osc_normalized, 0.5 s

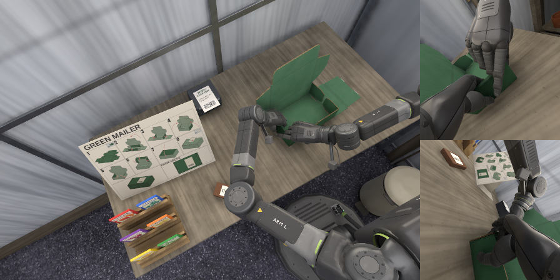R 437 55 50, 41 0 -91, 54 80 24, 47, tips 20 14 125, 15 106 123, 7 47 72, -10 41 66, -21 39 60. L 509 92 23, 0 -1 -100, 5 100 -1, 6, tips 15 -53 123, 21 -76 125, 4 -72 124, -12 -72 121, -28 -89 109. Base. Camera 178 430 1008, 39 -8 -92, -44 -89 -11

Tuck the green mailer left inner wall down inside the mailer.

[-0.022, -0.001, 0.319, 0.000, 0.000, 0.000, -0.16, -0.006, -0.072, 0.006, 0.003, 0.004, 0.001, 0.000, 0.000, 0.000, 0.000, 0.000, 0.000, 0.000, 0.000, 0.000, 0.012, 0.004, -0.008, 0.000, 0.000, 0.000, 1.00, 0.000, 0.000, 0.000, 0.000, 0.000, 0.000, -0.002, -0.008, -0.001, 0.000, 0.000, 0.000, 0.000, 0.000, 0.000, 0.000, 0.000, 0.000]
